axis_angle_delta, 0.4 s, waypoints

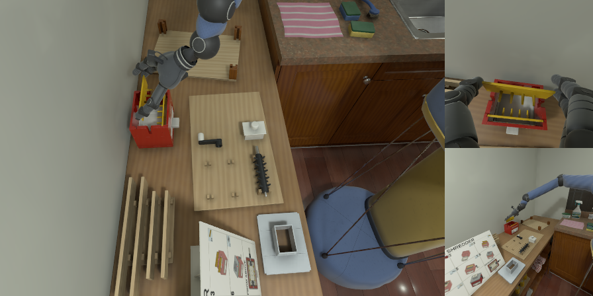R 970 -327 218, 76 -5 -65, -1 -100 8, 138, tips 0 -82 176, 15 74 179, -15 83 177. Base. Camera 802 262 843, -8 -50 -86, -99 12 2

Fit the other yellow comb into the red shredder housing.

position: 3.0 -1.2 -2.5; rotation: 0.31 -0.95 0.03 0.4; gripper: 11.7; thumb: 0.0 2.1 0.3; index: 0.0 -1.1 0.1; middle: 0.0 -2.3 0.4
base: 0.0 0.0 0.0
